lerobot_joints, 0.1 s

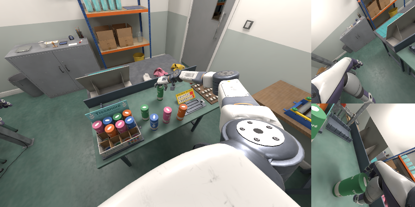R joints 67 55 -93 56 138 -27 -82, 675 -443 140, 29 -8 -95, 71 68 16, 50, tips 15 2 124, 15 91 125, 6 44 74, -10 40 66, -21 39 59. L joints 85 51 -78 68 -107 61 -162, 713 396 350, 0 0 -100, -100 0 0, 96, tips 15 12 123, 21 -106 124, 4 -106 125, -13 -107 122, -28 -104 102. Torso joints 829. Base. Camera 115 -41 737, 55 -35 -76, -53 -85 0
{"right_j1.pos": 67.1, "right_j2.pos": 55.5, "right_j3.pos": -92.5, "right_j4.pos": 56.3, "right_j5.pos": 137.7, "right_j6.pos": -27.5, "right_j7.pos": -81.5, "right_grip.pos": 52, "right_thumb_x.pos": 14.7, "right_thumb_y.pos": 2.4, "right_thumb_z.pos": 124.4, "right_index_x.pos": 14.7, "right_index_y.pos": 90.8, "right_index_z.pos": 125.2, "right_middle_x.pos": 6.4, "right_middle_y.pos": 44.0, "right_middle_z.pos": 73.8, "right_ring_x.pos": -9.7, "right_ring_y.pos": 39.9, "right_ring_z.pos": 65.9, "right_little_x.pos": -21.4, "right_little_y.pos": 38.7, "right_little_z.pos": 59.4, "left_j1.pos": 84.8, "left_j2.pos": 51.4, "left_j3.pos": -78.0, "left_j4.pos": 68.0, "left_j5.pos": -106.9, "left_j6.pos": 60.7, "left_j7.pos": -161.8, "left_grip.pos": 100, "left_thumb_x.pos": 15.1, "left_thumb_y.pos": 12.0, "left_thumb_z.pos": 123.1, "left_index_x.pos": 21.1, "left_index_y.pos": -105.6, "left_index_z.pos": 124.2, "left_middle_x.pos": 4.0, "left_middle_y.pos": -106.2, "left_middle_z.pos": 125.3, "left_ring_x.pos": -12.5, "left_ring_y.pos": -106.9, "left_ring_z.pos": 121.5, "left_little_x.pos": -28.1, "left_little_y.pos": -104.4, "left_little_z.pos": 102.2, "t1.pos": 828.8, "forward.pos": 0.0, "left.pos": 0.0, "turn_left.pos": 0.0}

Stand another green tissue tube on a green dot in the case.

{"right_j1.pos": 67.2, "right_j2.pos": 55.5, "right_j3.pos": -92.6, "right_j4.pos": 56.3, "right_j5.pos": 137.7, "right_j6.pos": -27.5, "right_j7.pos": -81.5, "right_grip.pos": 34, "right_thumb_x.pos": 14.7, "right_thumb_y.pos": 14.3, "right_thumb_z.pos": 124.4, "right_index_x.pos": 14.7, "right_index_y.pos": 77.7, "right_index_z.pos": 125.2, "right_middle_x.pos": 6.5, "right_middle_y.pos": 43.5, "right_middle_z.pos": 73.2, "right_ring_x.pos": -9.7, "right_ring_y.pos": 39.9, "right_ring_z.pos": 65.8, "right_little_x.pos": -21.2, "right_little_y.pos": 38.7, "right_little_z.pos": 59.4, "left_j1.pos": 84.8, "left_j2.pos": 51.4, "left_j3.pos": -78.0, "left_j4.pos": 67.9, "left_j5.pos": -106.9, "left_j6.pos": 60.7, "left_j7.pos": -161.9, "left_grip.pos": 100, "left_thumb_x.pos": 15.0, "left_thumb_y.pos": 12.0, "left_thumb_z.pos": 123.1, "left_index_x.pos": 21.1, "left_index_y.pos": -105.6, "left_index_z.pos": 124.2, "left_middle_x.pos": 4.0, "left_middle_y.pos": -106.2, "left_middle_z.pos": 125.3, "left_ring_x.pos": -12.6, "left_ring_y.pos": -106.9, "left_ring_z.pos": 121.5, "left_little_x.pos": -28.2, "left_little_y.pos": -104.4, "left_little_z.pos": 102.2, "t1.pos": 828.8, "forward.pos": 0.0, "left.pos": 0.0, "turn_left.pos": 0.0}
